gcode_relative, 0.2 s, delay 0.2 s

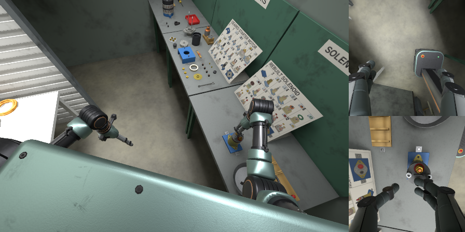R 530 -265 947, 8 -11 -99, -58 81 -14, 31, tips 0 -25 146, 12 23 146, -12 24 147. L 293 359 979, 0 0 -100, 0 -100 0, 126, tips 0 75 145, 12 -74 147, -12 -74 147. Base. Camera 118 18 1660, 49 12 -86, 25 -97 0

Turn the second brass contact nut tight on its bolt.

T1 G91 G1 X0.1 Y0.4 Z-1.1 A0.0 B0.0 C0.0 S31.3
T2 G91 G1 X-0.3 Y0.2 Z0.1
